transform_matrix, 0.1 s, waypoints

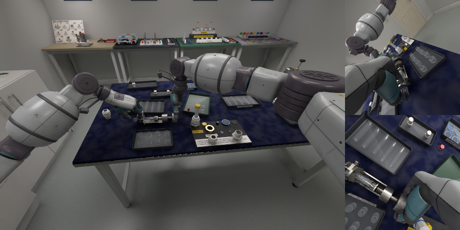R 791 -35 40, -71 1 -71, 71 -2 -71, 32, tips 23 19 154, 22 86 154, 9 56 78. L 771 181 61, 27 -12 -95, -1 99 -13, 17, tips 21 -32 153, 23 -83 154, 9 -55 93. Base. Head -1 40. Camera 253 -3 505, 76 -2 -64, -2 -100 0
right matrix: 0.022 0.708 -0.706 0.791 1.000 -0.018 0.013 -0.035 -0.003 -0.706 -0.708 0.040; gripper: 0.032; thumb: 0.023 0.019 0.154; index: 0.022 0.086 0.154; middle: 0.009 0.056 0.078
left matrix: -0.962 -0.011 0.273 0.771 -0.046 0.992 -0.122 0.181 -0.270 -0.130 -0.954 0.061; gripper: 0.017; thumb: 0.021 -0.032 0.153; index: 0.023 -0.083 0.154; middle: 0.009 -0.055 0.093
base: 0.000 0.000 0.000
head: -0.023 0.703

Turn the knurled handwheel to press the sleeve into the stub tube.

right matrix: 0.023 0.854 -0.521 0.792 1.000 -0.022 0.009 -0.036 -0.004 -0.521 -0.854 0.033; gripper: 0.033; thumb: 0.023 0.018 0.154; index: 0.023 0.087 0.154; middle: 0.009 0.055 0.078
left matrix: -0.967 -0.007 0.256 0.771 -0.030 0.996 -0.086 0.183 -0.254 -0.091 -0.963 0.039; gripper: 0.014; thumb: 0.021 -0.031 0.153; index: 0.025 -0.079 0.154
head: -0.026 0.704
